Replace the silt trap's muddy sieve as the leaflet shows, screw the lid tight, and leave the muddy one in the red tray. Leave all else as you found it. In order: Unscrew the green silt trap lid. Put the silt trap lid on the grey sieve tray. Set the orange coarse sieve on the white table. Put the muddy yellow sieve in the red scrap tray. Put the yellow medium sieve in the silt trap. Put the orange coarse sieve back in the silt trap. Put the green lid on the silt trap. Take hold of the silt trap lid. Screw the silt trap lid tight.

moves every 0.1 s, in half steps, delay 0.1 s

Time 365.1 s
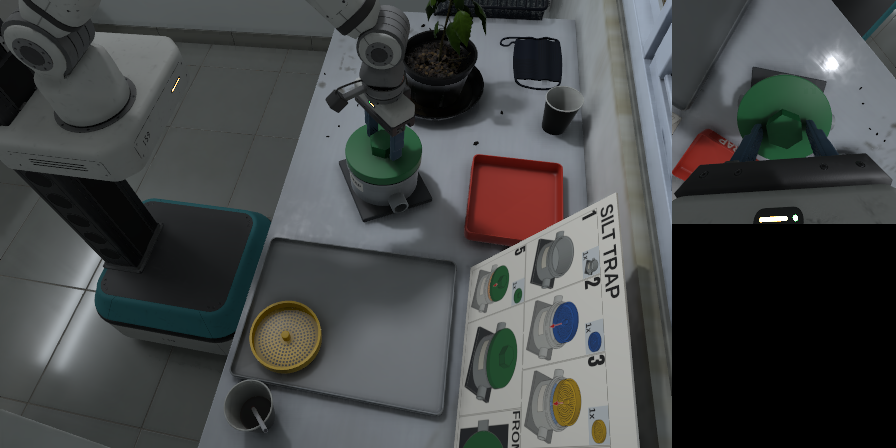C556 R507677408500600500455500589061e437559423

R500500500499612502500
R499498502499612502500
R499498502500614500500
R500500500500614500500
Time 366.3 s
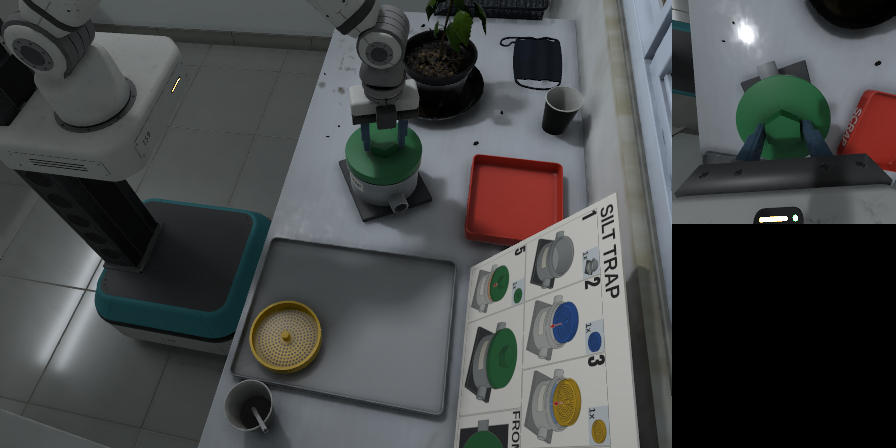C556 R507677408500600500600500507048e438559423

R501500498500500500490
R501500498500496500490
R501498498500478500490
R501498498500456500500
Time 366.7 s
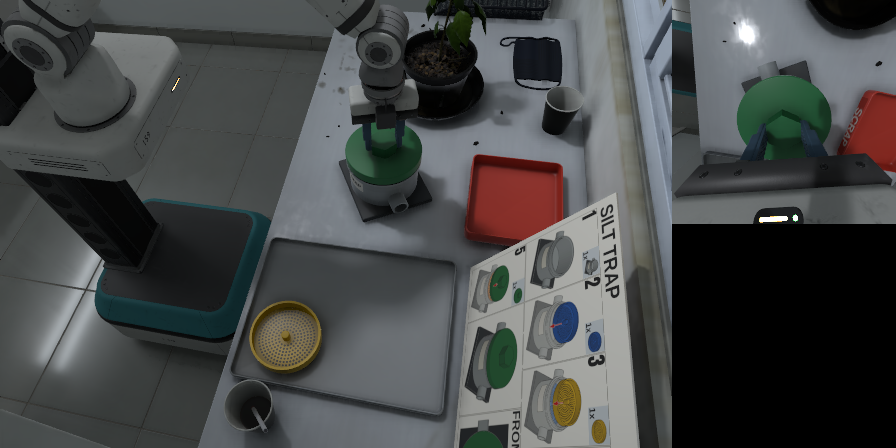C556 R507677408500600500600500508044e437559423

R501498498500424500500
R501498498500400500500
R503498499502388501500
R503498499502386501500
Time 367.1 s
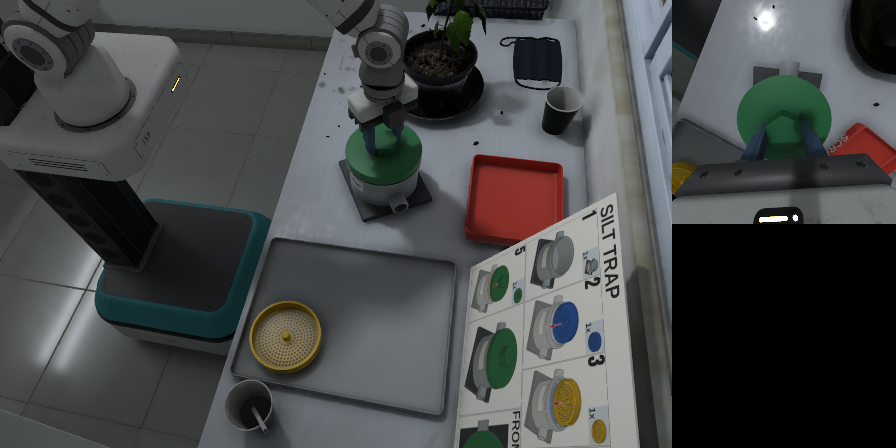C556 R507677408500600500583500556044e437559423

R503498499502386501500
R503498499502386501500
R503498499502384501500
R503498499502384501500
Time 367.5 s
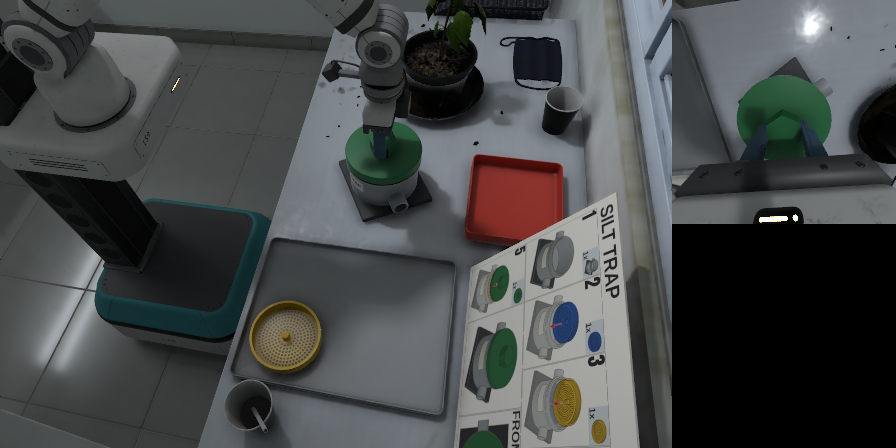C556 R507676408500600499513501599044e437559423

R502498501502386501500
R502498501502386501500
R502498501502384501500
R502498501502384501500
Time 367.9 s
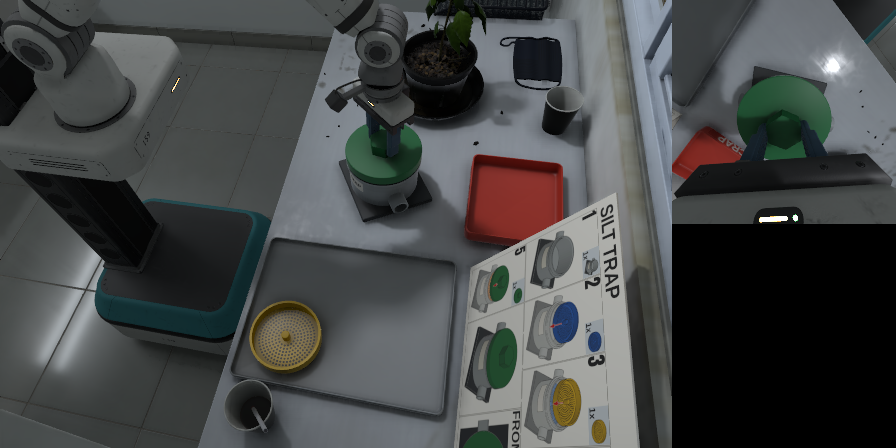C556 R507676408501600499434501575044e437559423

R502498501502386501500
R502498501502386501500
R500498500501384503500
R500498500501384503500
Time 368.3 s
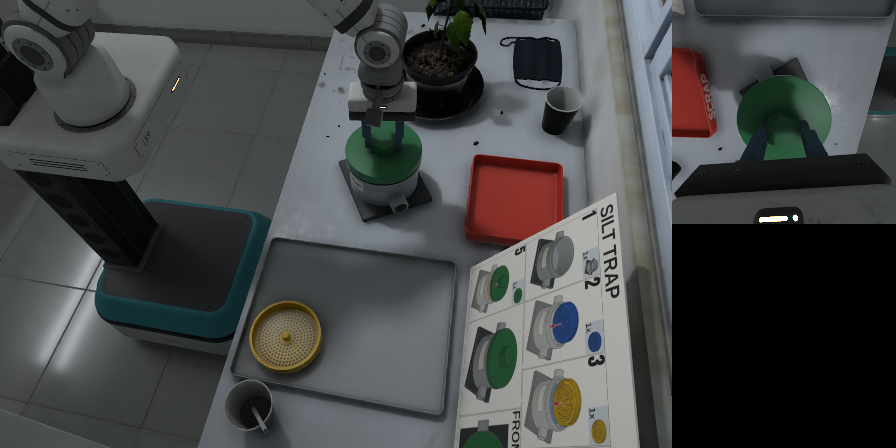C556 R507676408501600500400501500044e437558423

R500498500501386503500
R500498500501392503500
R500498500501414503500
R500498500499440502500
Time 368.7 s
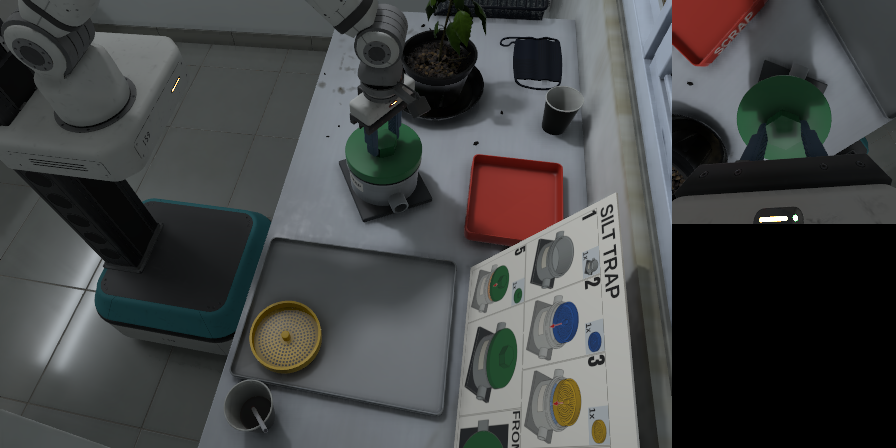C556 R507676408501600500433501426044e437558423

R500498500499468502500
hold
hold
R500500500499500502517
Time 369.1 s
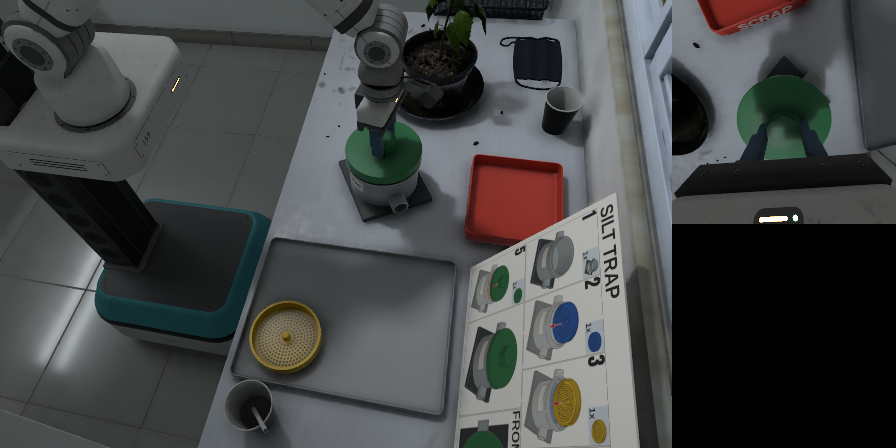C556 R507676408501600500457500410044e437558423

hold
hold
R500500500
R500498500500504500500
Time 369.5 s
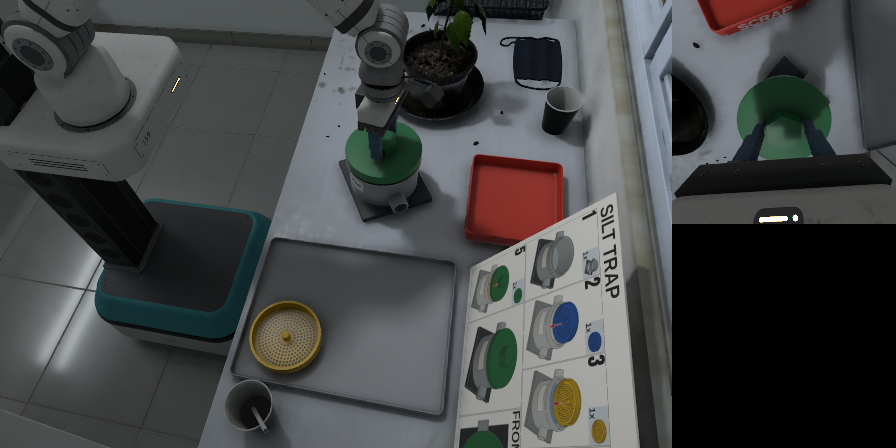C556 R507676408500600500457500410061e437559423

R500500500500522500500
R498500499500544500500
R498500499500574500500
R500498500500600500500
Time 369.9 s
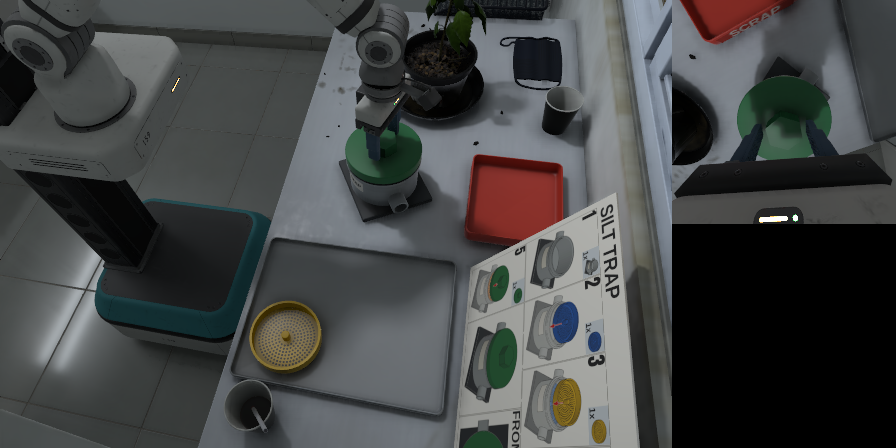C556 R507676408500600500443500418061e437559423

R500500500499610502500
R500500500499612502500
R500500500500614500500
R500498500500614500500
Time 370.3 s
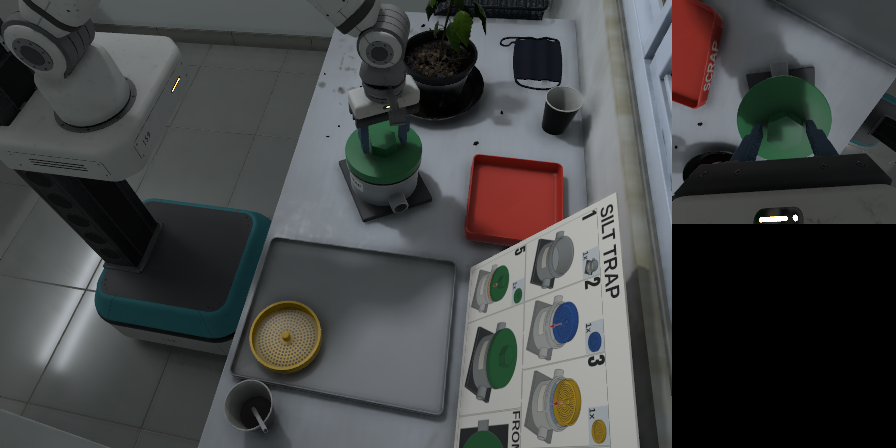C556 R507676408500600500402500483061e437559423

R500498500500614500500
R500500500500614500500
R499500502500614500500
R497500501499612502500
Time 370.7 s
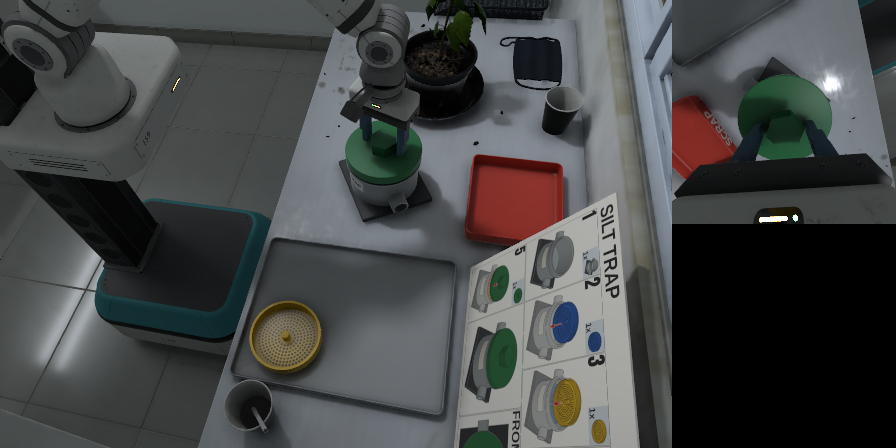C556 R507676408500600500422500563061e437559423

R500500500499612502500
R500500500500614500500
R500500500500614500500
R500498500500614500500
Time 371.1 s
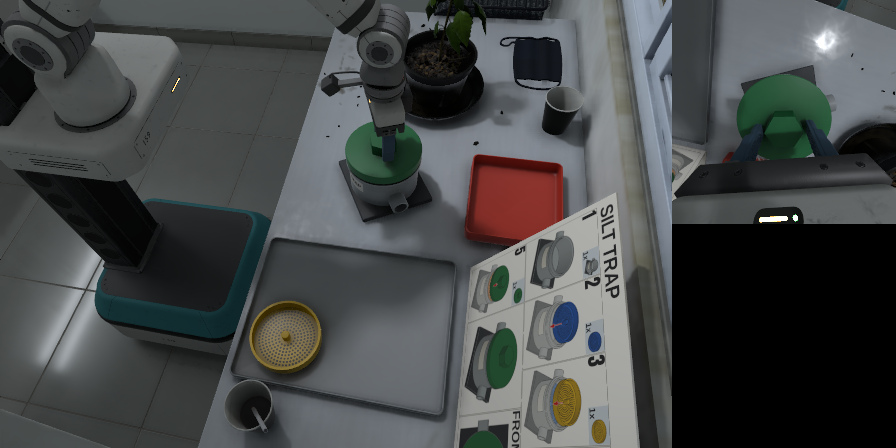C556 R507676408500600500496500600061e437559423

R500500500500614500500
R500500500500612500500
R498500499499612502500
R500498500499608502500
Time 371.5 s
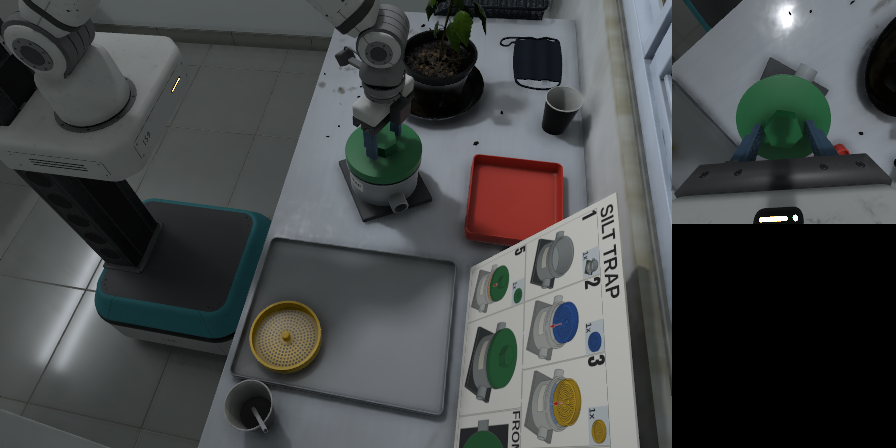C556 R507676408500600500572500569061e437559423

R500498500500586500500
R500500500498560499460
R500500500500532500460
R499500502500510500460
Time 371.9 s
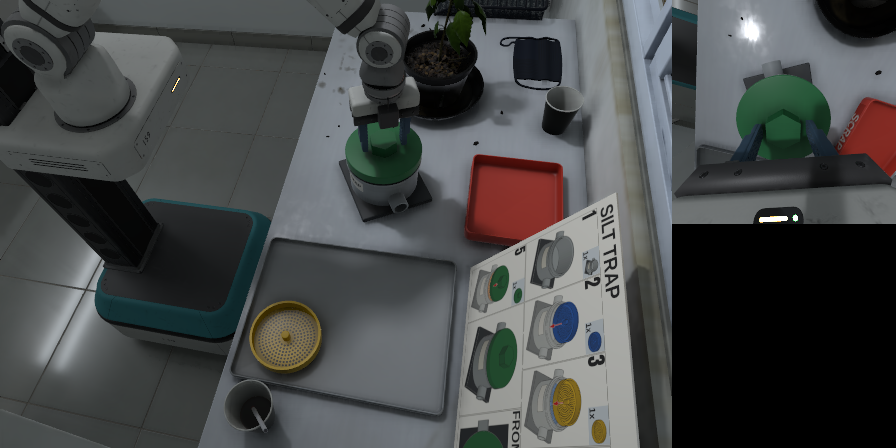C556 R507676408500600500599500512061e437559423

R498500499500500500460
R500498500500498500460
R502498501500500500490
R502498501500496500490
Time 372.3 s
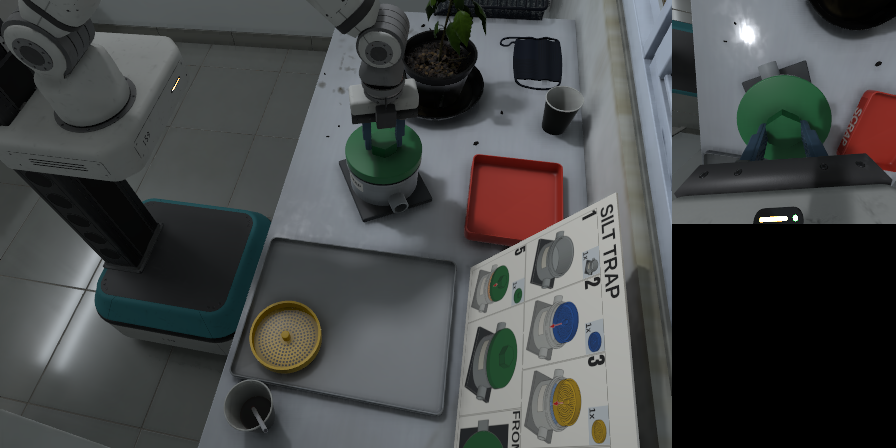C556 R507676408500600500600500507044e437559423

R502498501500478500490
R502498501500456500500
R502498501500426500500
R502498501501400498500
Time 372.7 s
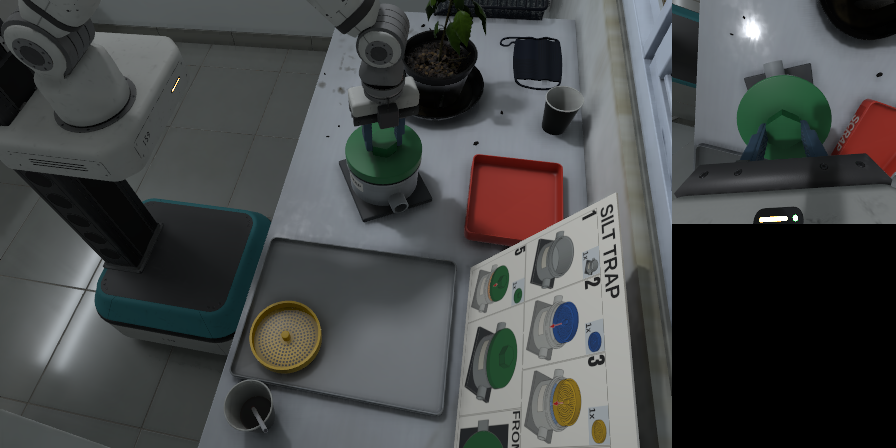C556 R507676408500600500597500523044e437559423

R502498501501388498500
R500498500503386499500
R500498500503386499500
R500498500502388501500
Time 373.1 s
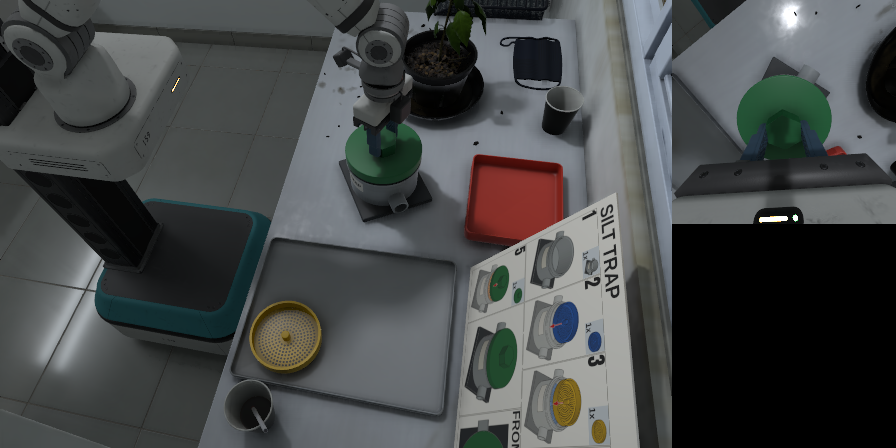C556 R507676408500600499552501585044e437559423

R500498500502388501500
R500498500502386501500
R500498500502386501500
R500498500502388501500
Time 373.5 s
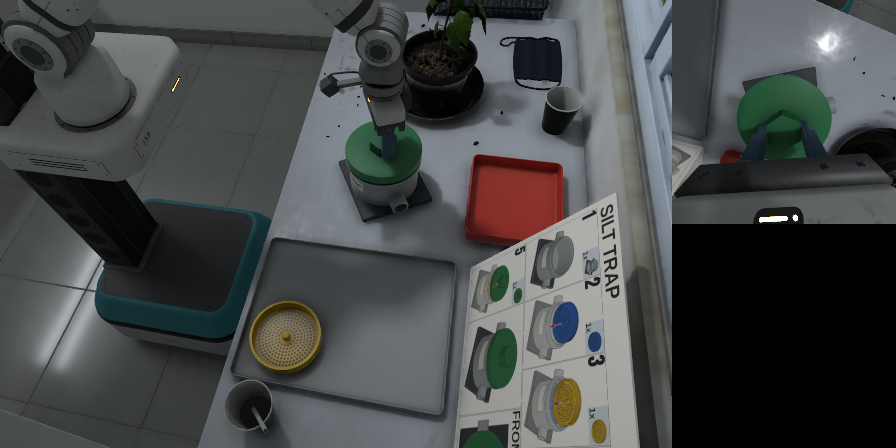C556 R507676408500600499481501598044e437558423

R500498500502388501500
R501498498502386501500
R501498498501386503500
R501498498501388503500
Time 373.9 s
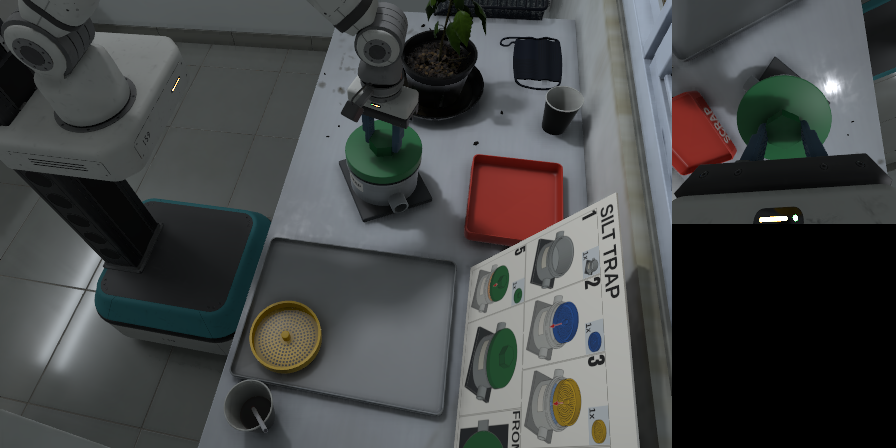C556 R507676408501600499413501550044e437558423

R501498498501388503500
R501498498501388503500
R501498498501388503500
R501498498501392503500
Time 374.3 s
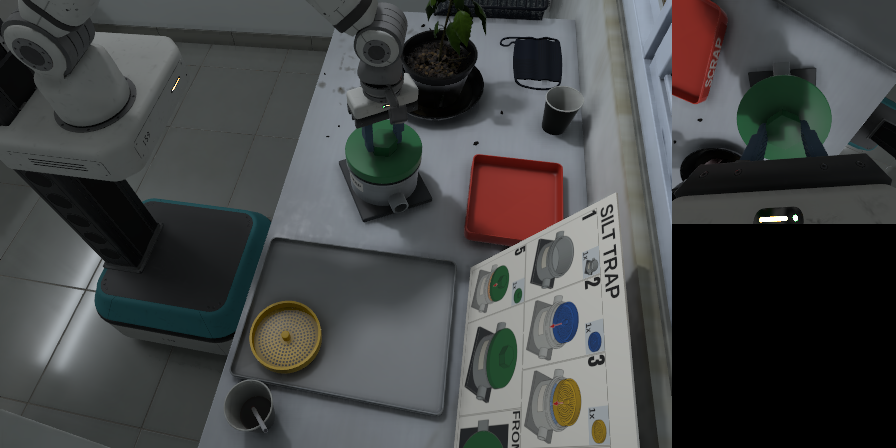C556 R507676408501600500409501459044e437558423

R501498498499414502500
R501498498499440502500
R503498499499468502500
hold
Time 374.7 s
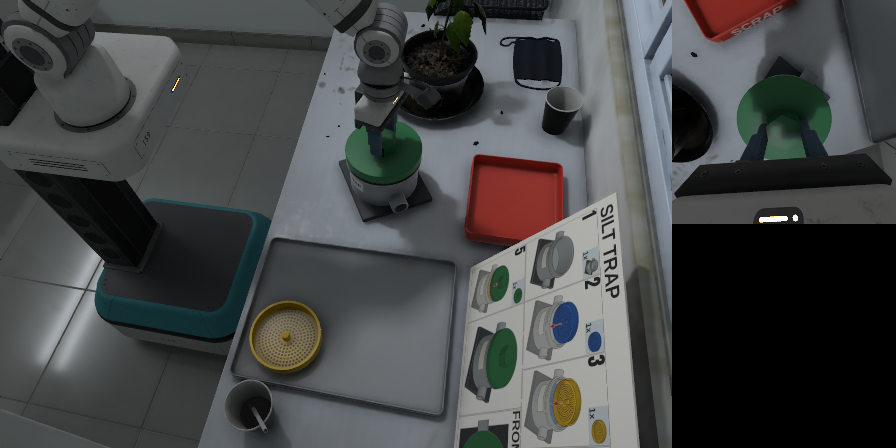C556 R507676408501600500449501414044e437558423

hold
R503498499499500502517
hold
R500500500
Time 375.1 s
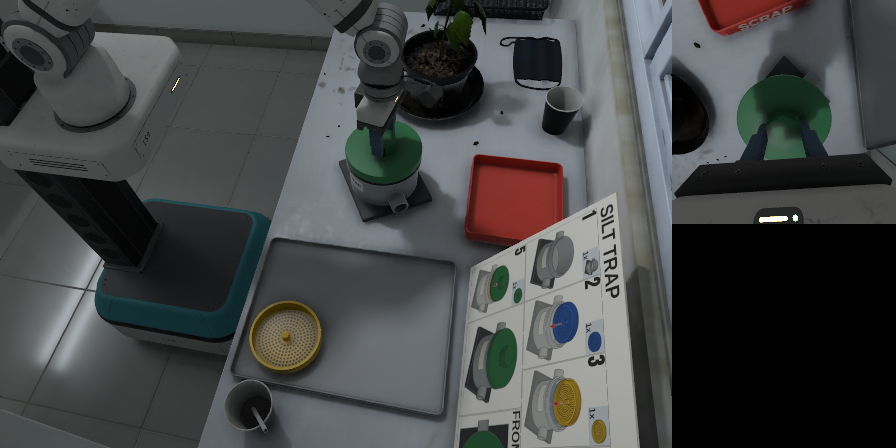C556 R507676408501600500457501410047e437558423

hold
R497500501500504500500
R500500500500524500500
R500500500500548500500
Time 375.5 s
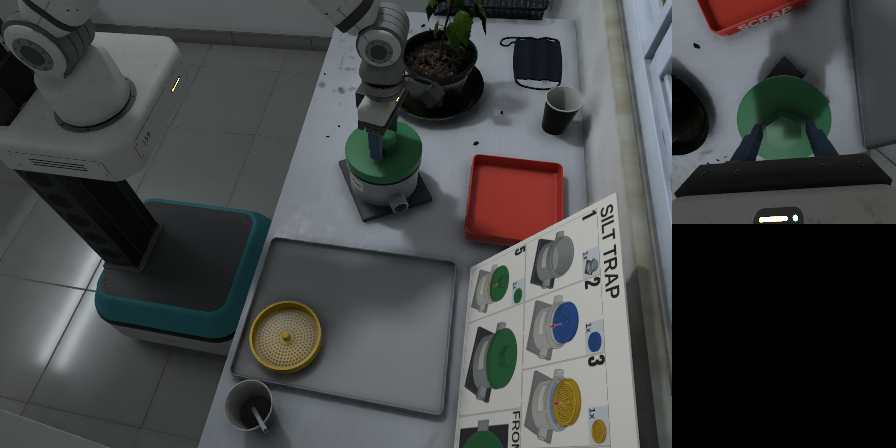C556 R507676408500600500456500410061e437558423

R500500500499578502500
R498498499499602502500
R500498500500614500500
R500500500500618500500
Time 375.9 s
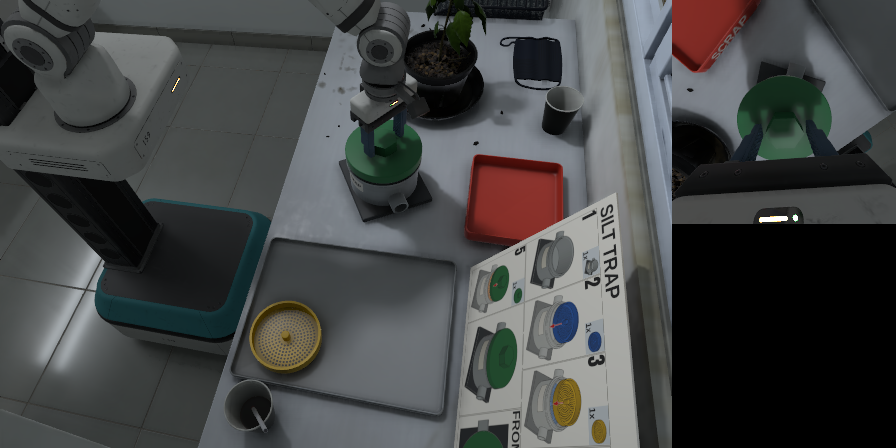C556 R507676408500600500422500437061e437559423

R500500500500618500500
R500500500500618500500
R498498499500618500500
R498500499499618502500
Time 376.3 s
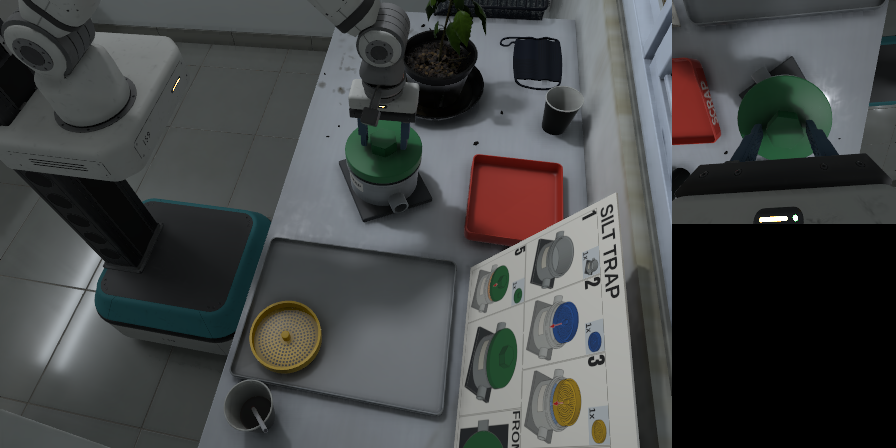C556 R507676408500600500405500531061e437558423

R500500500499616502500
R501500503500616500500
R499498502500618500500
R498498499499618502500
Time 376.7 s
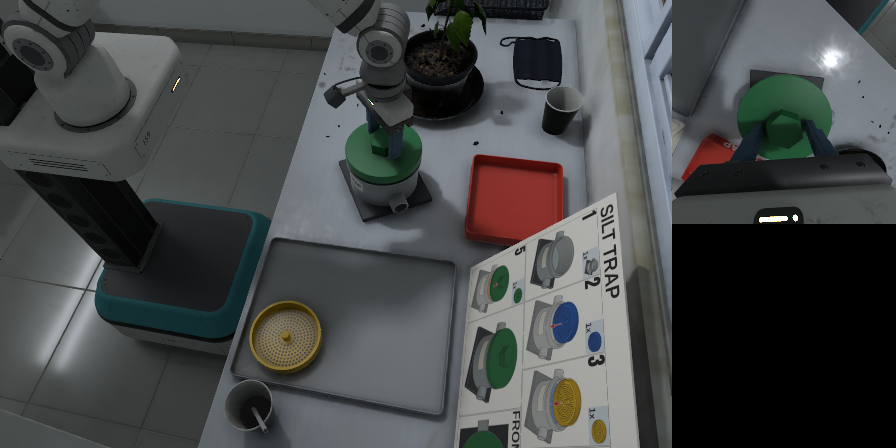C556 R507676408500600500463500593061e437558423

R500500500499618502500
R500500500498618499500
R500500500498618499500
R500500500500616500500
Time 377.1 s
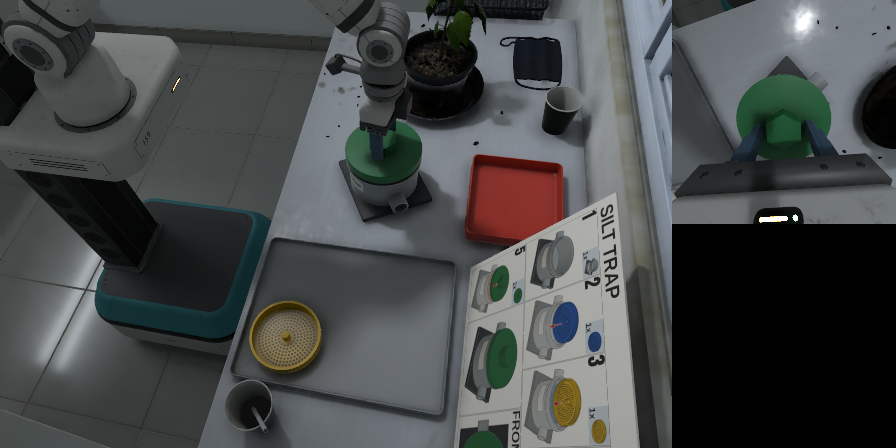C556 R507676408500600500548500588061e437558423

R500500500500616500500
R500500500500618500500
R500498500500618500500
R500500500500618500500
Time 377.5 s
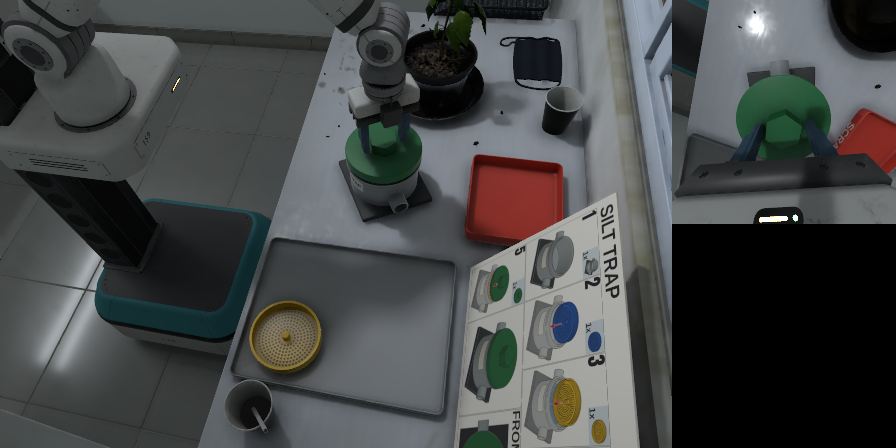C556 R507676408500600500598500519061e437558423

R500500500500618500500
R497500501500612500500
R498498499500590500500
R500498500500564500460
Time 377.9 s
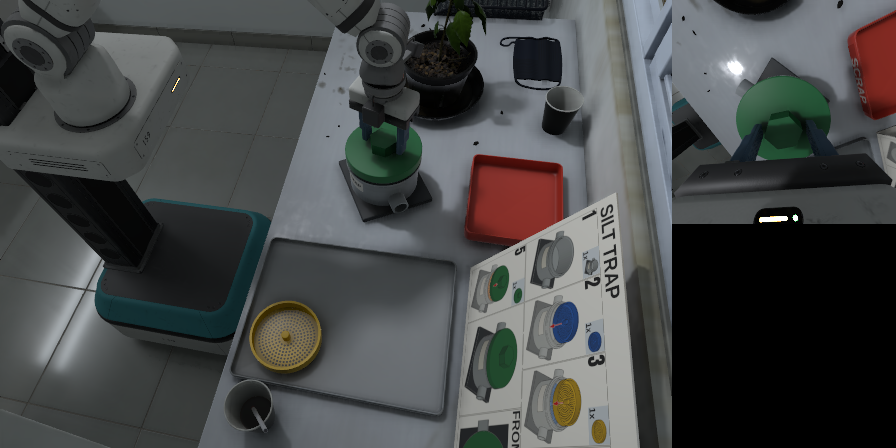C556 R507676408500600500578500438061e437558423

R500500500500534500460
R500500500498510499460
R500500500498500499460
R499498502500498500460
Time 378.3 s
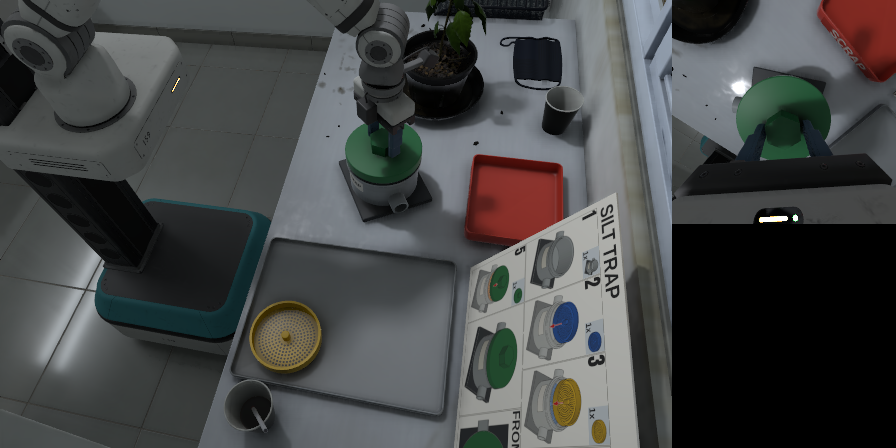C556 R507676408500600500556500417048e437558423

R501500498500500500490
R501500498500496500490
R501498498500478500490
R501498498500454500500
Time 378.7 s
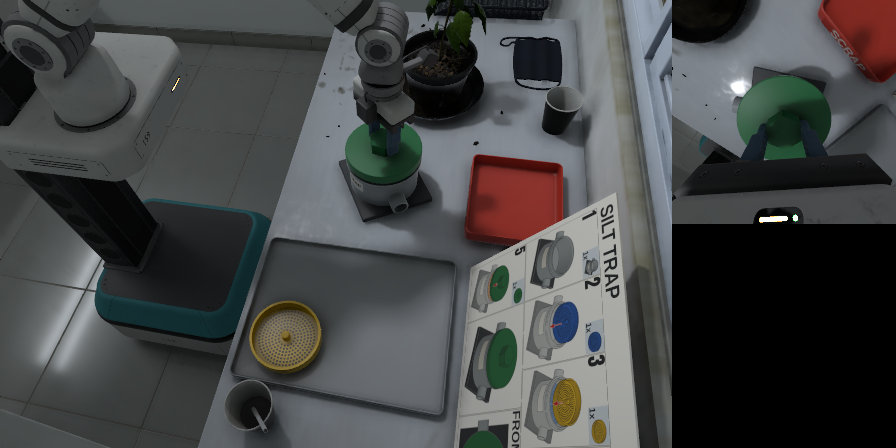C556 R507676408500600500557500418044e437558423

R501498498500422500500
R501498498500398500500
R501498498500386500500
R501498498502382501500
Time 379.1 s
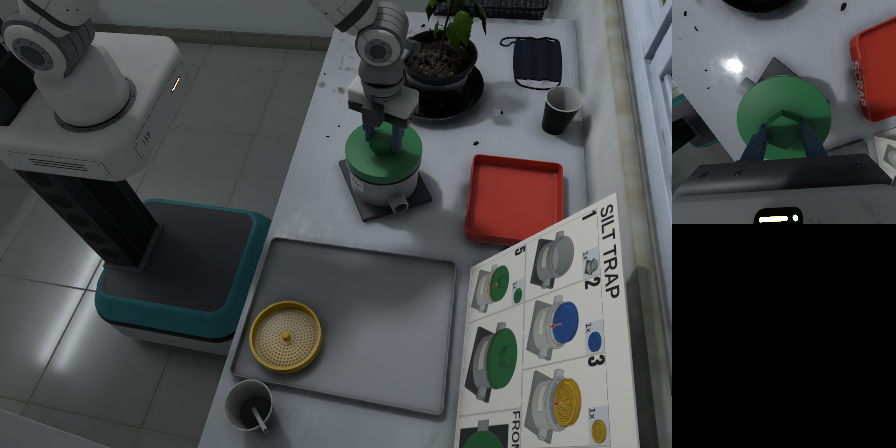C556 R507676408500600500586500449044e437558423

R501498498502382501500
R501498498502384501500
R501498498502384501500
R501498498502382501500
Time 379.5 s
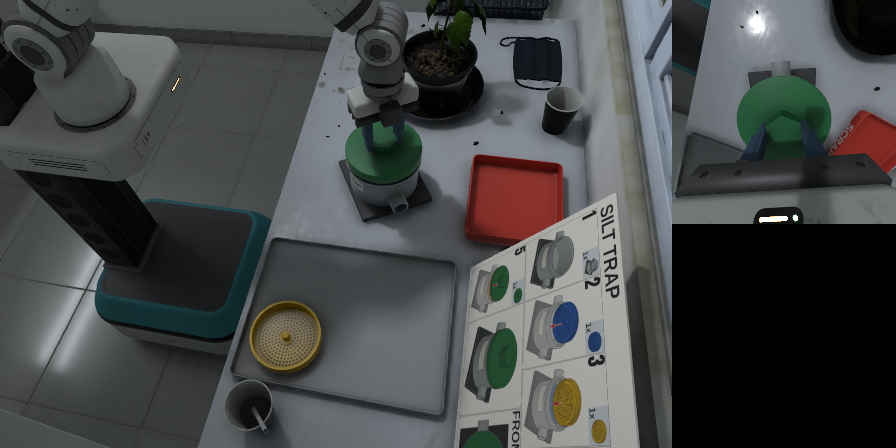C556 R507675408500600500591500542044e437558423

R503498499502382501500
R503498499502382501500
R503498499502382501500
R503498499502384501500
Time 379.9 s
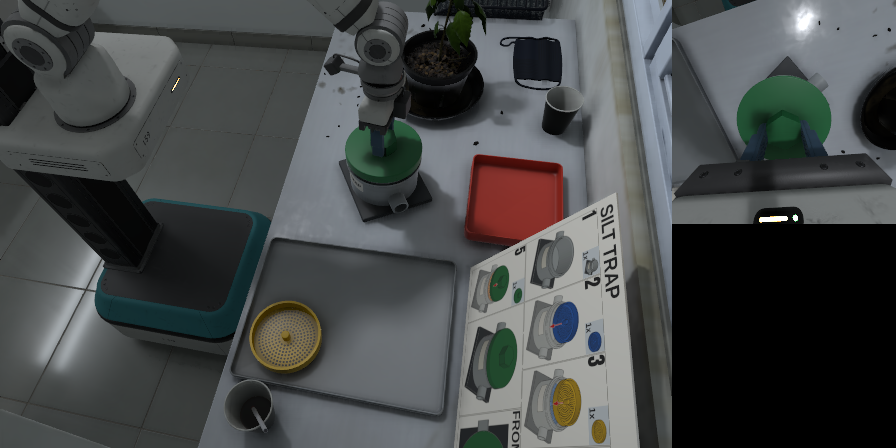C556 R507675408500600500526500596044e437558423

R503498499502384501500
R503498499502382501500
R502498501502382501500
R502498501502382501500
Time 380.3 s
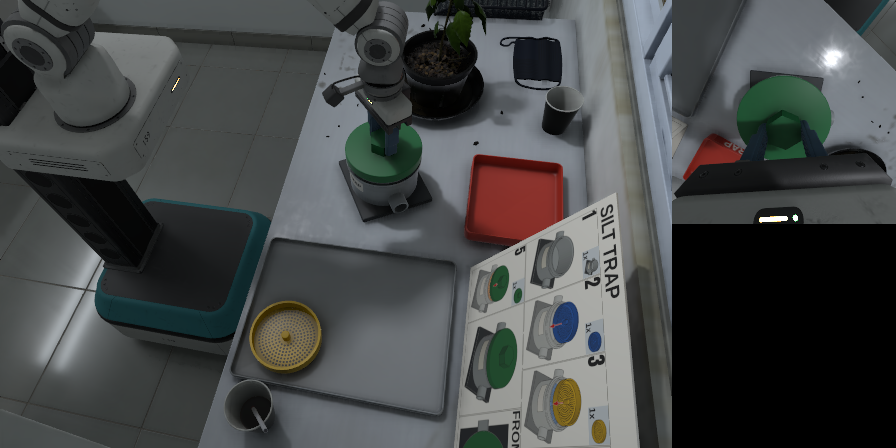C556 R507675408500600500443500582044e437558423

R502498501502382501500
R502498501502384501500
R502498501502384501500
R502496501502382501500
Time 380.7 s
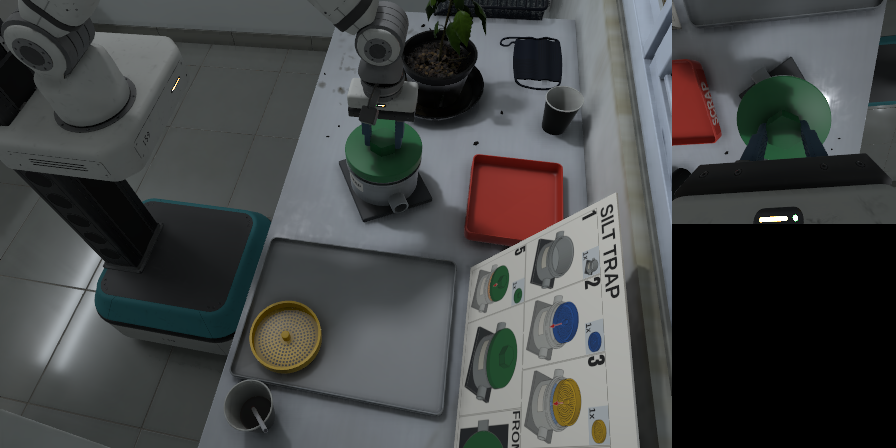C556 R507675408500600500401500510044e437558423

R502496501502382501500
R502494501502388501500
R500492500502410501500
R500492500502436501500
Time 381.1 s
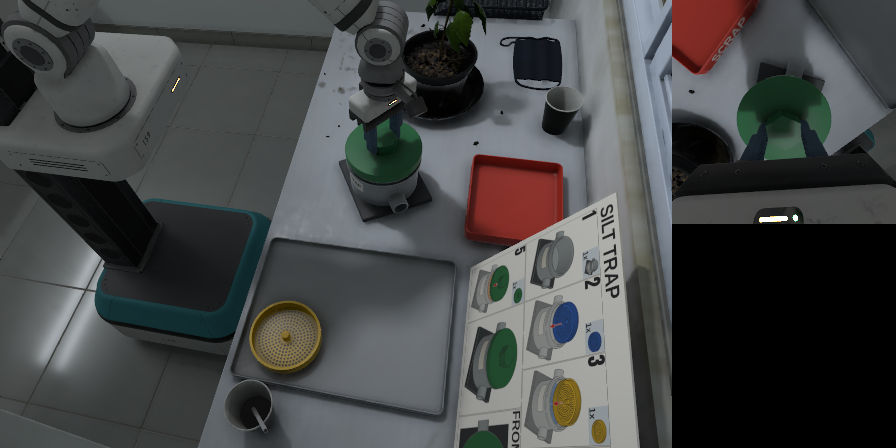C556 R507675408500600500421500439044e437558423

R500494500500466500500
hold
hold
hold
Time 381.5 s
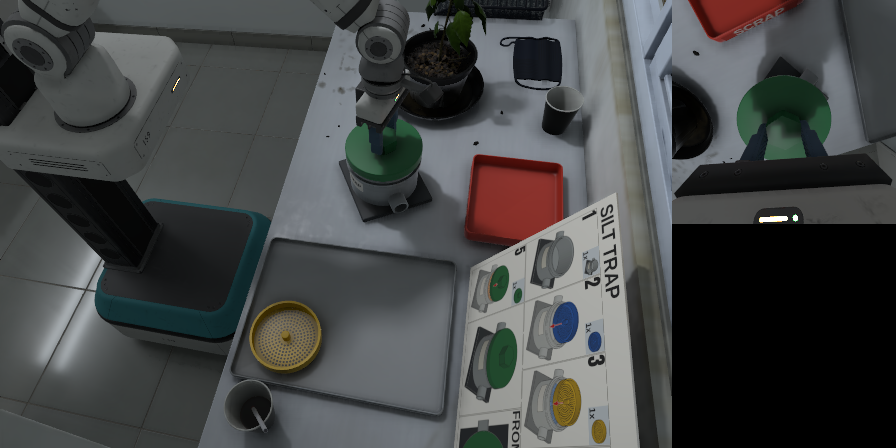C556 R507674408500600500450500413044e436558423

R500486500
R500472496
R496460471500506500500
R493460443500514500500
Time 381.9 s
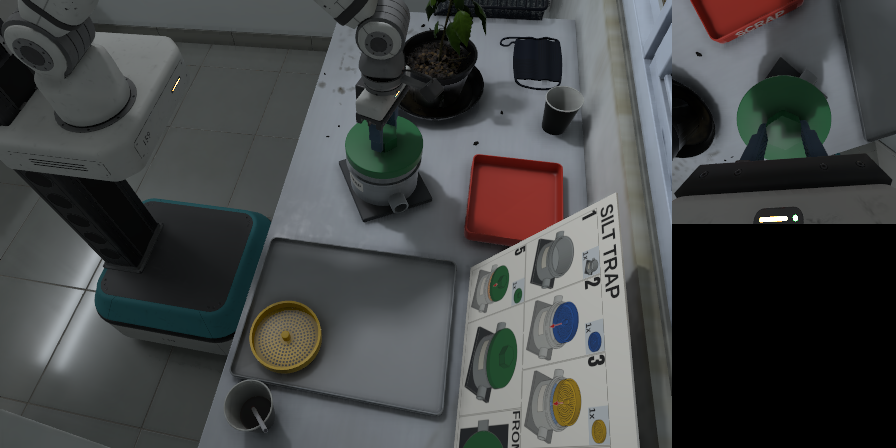C556 R507671408500600500450500413044e435556423

R491468415500522500500
R488482398499526502500
R488494389500526500500
R486502388500526500500
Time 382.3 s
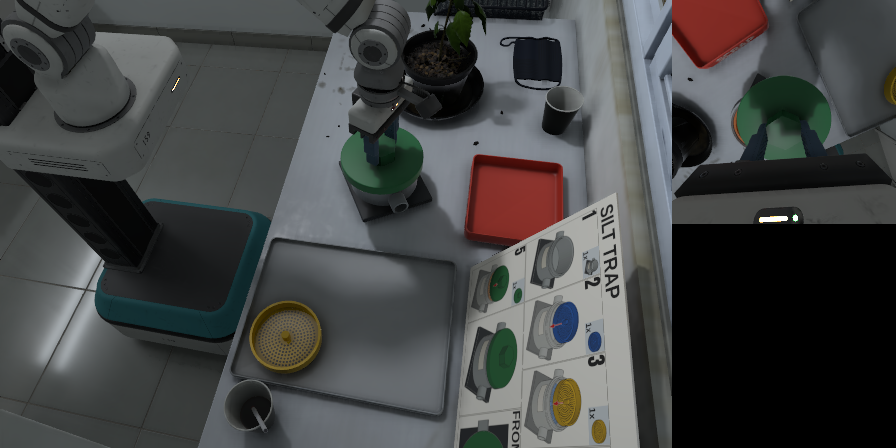C556 R506665394500600500440500420044e432555416

R486510388500526500500
R487518391500526500500
R489528392498524499500
R489536396497522501500
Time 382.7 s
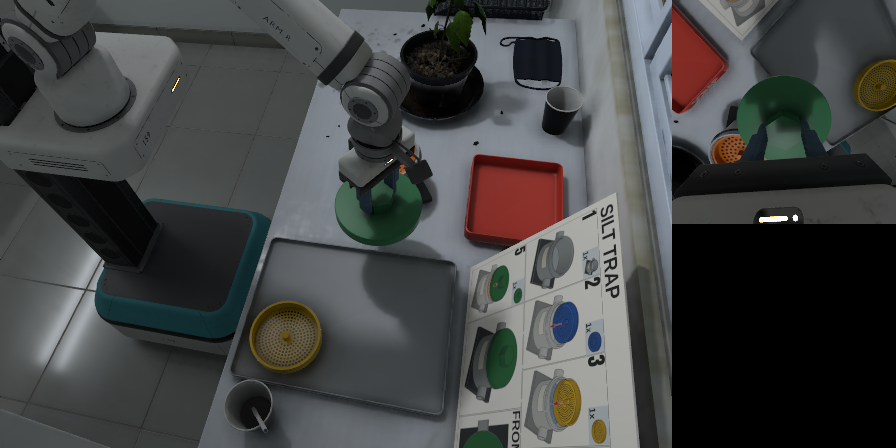C556 R502667367500600501424501435044e432561403

R490550403499522502500
R489562414500520500500
R492574436498514499500
R495576460498510499500
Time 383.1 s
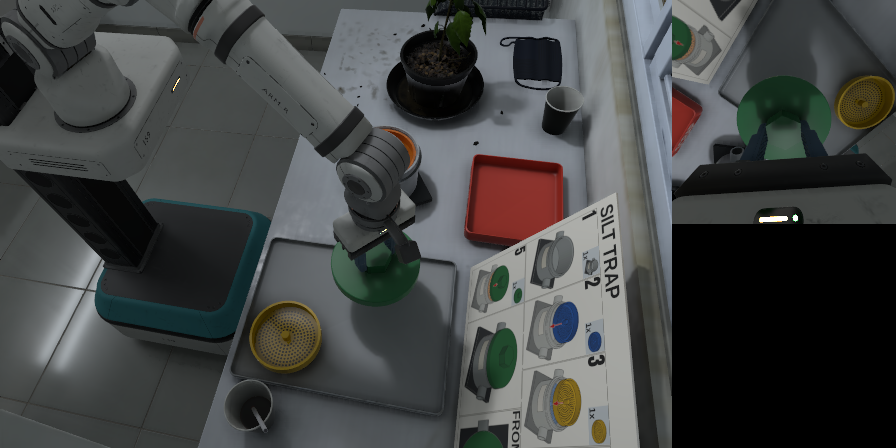C556 R500677346499600501414500448044e434572391

R498562481498506499500
R498538495
R497516501
hold
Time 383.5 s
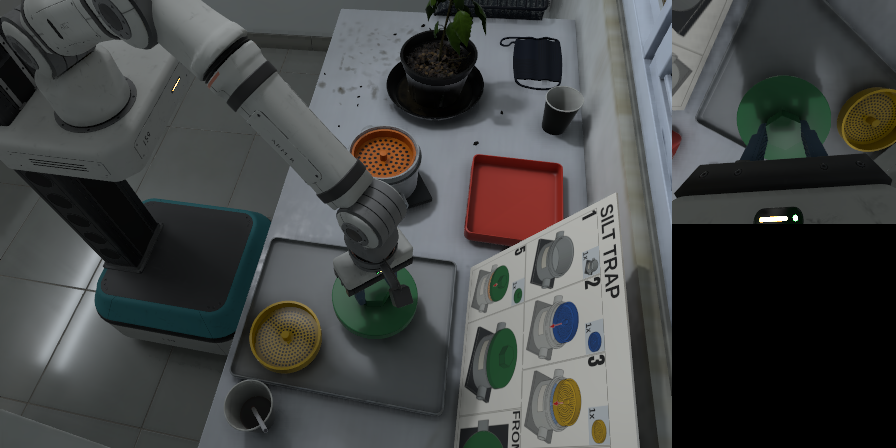C556 R499691340500600500412500453044e437581386

hold
hold
hold
hold
R504512502502502501500
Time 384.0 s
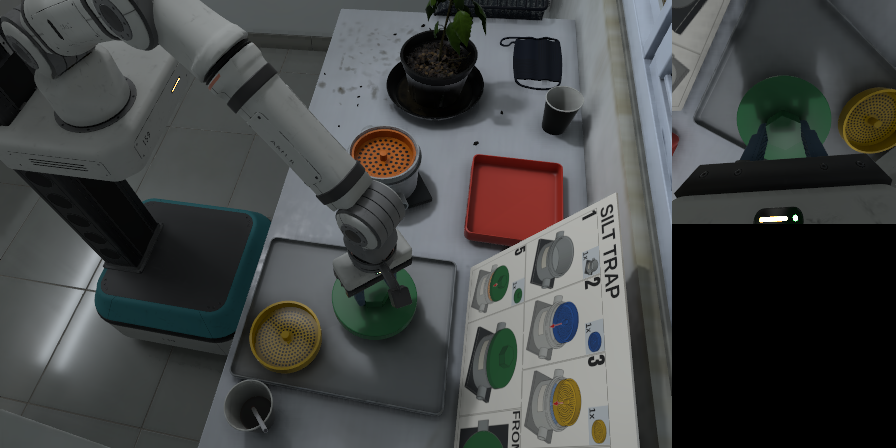C556 R499691340500600500412500453044e437581386

R508524502
R506528501
R502524501500500500518
R499514502
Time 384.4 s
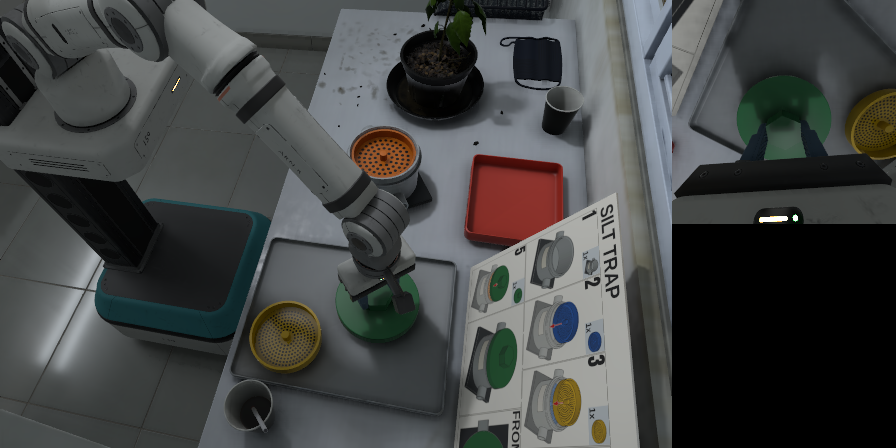C556 R500696340499600501412500453044e439585385

hold
hold
hold
hold
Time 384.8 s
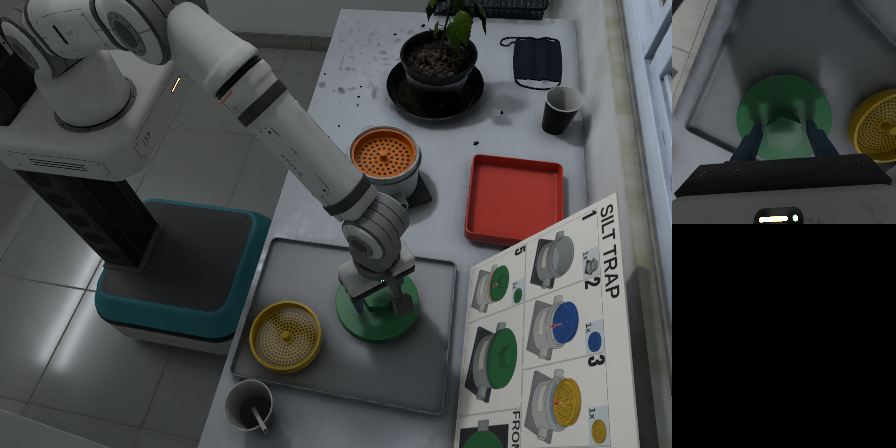C556 R500697340499600501412500453062e439586385

R498498499
R498486499
R500470500499500497500
R502448505496500494500
R503432513492498489474
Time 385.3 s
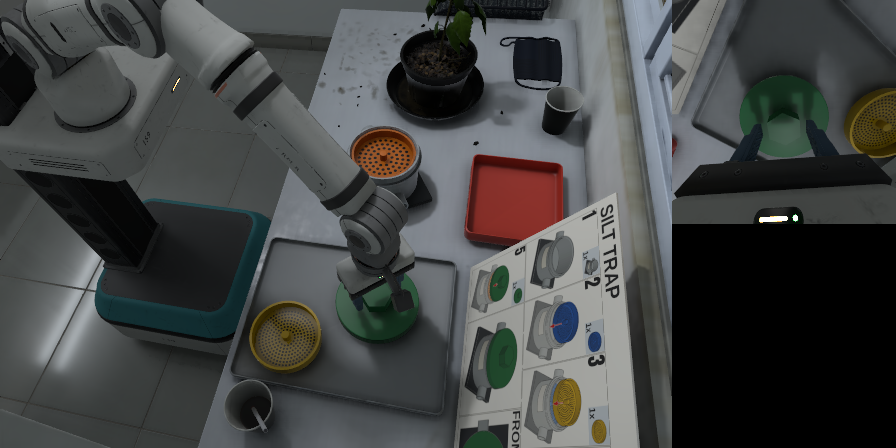C556 R500694340500600500412500453062e438584385

R506422537486494484500
R508424564481490480500
R511438586479486479500
R513452596478484478500
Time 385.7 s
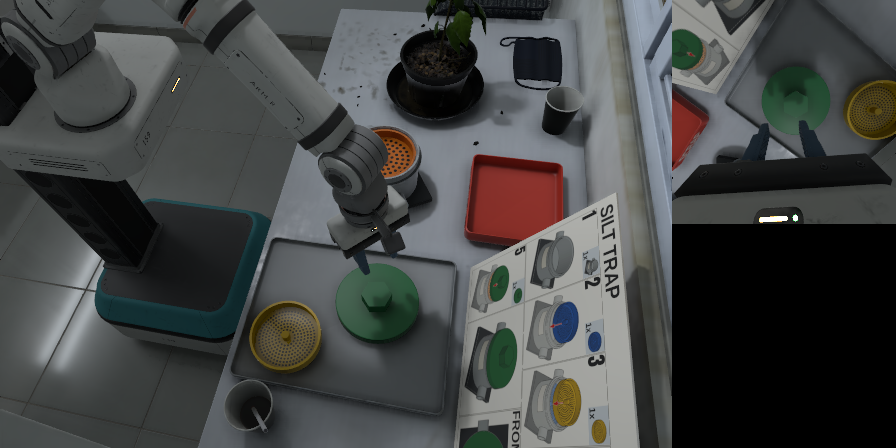C556 R502677350514598489415506448037e432567395

R513464600477484480500
R510472601476484481500
R509480589479484483500
R508488578483486485500
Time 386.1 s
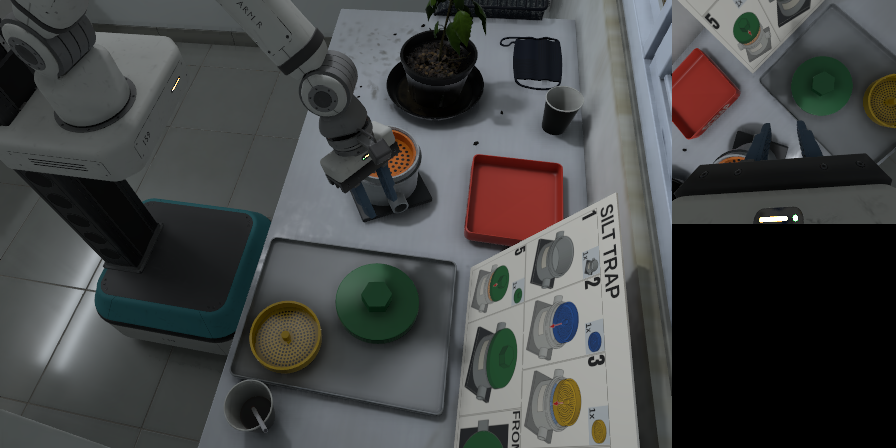C556 R505670372531592474423508437036e427552411

R508492564486488488500
R506494556487490491500
R506496552488492492500
R505498554487492491500
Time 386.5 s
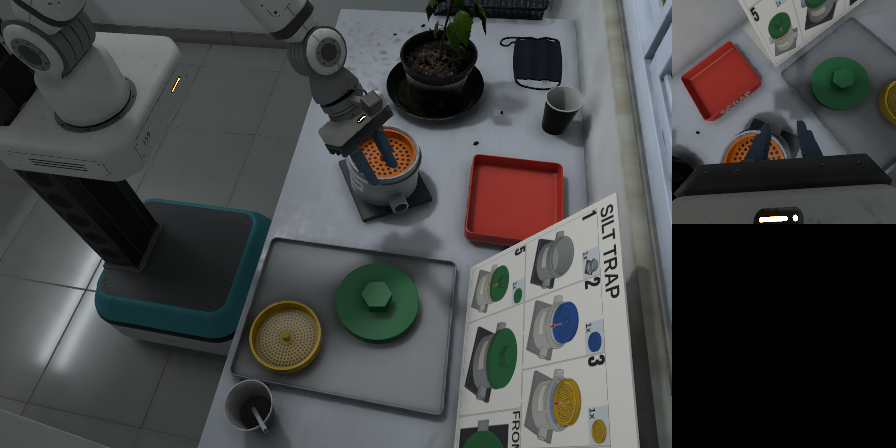C556 R506668386541586468429507430036e425548420

R507498559485490490500
R507500568483488489500
R508504571481488488500
R509510567482488487500
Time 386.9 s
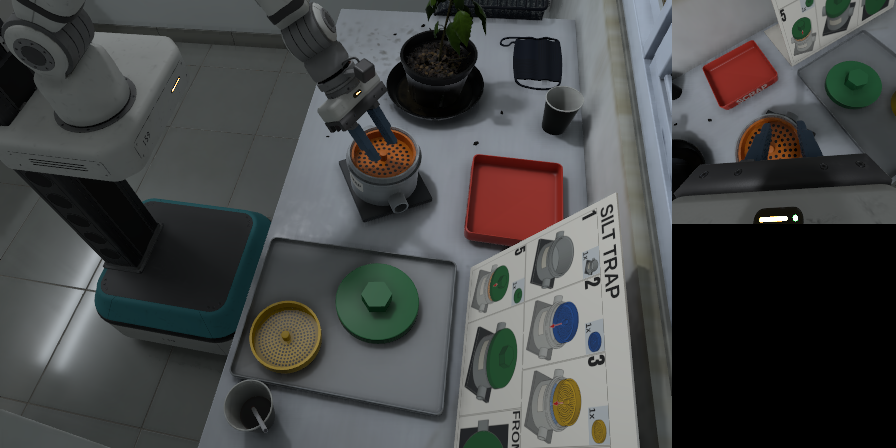C556 R507668399549578461435503424036e425547429

R507518546487492489500
R504524520
R501518503498500499500
hold
